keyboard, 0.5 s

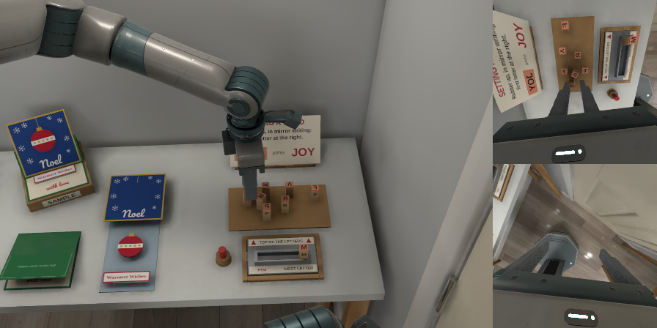R 35 779 218, 0 100 0, 46 0 -89, 128. L -26 936 738, 0 100 0, 13 0 -99, 26. Base. Camera 1007, -3 76 65, 100 3 0

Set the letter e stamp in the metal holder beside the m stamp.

L> a2 f4 w1
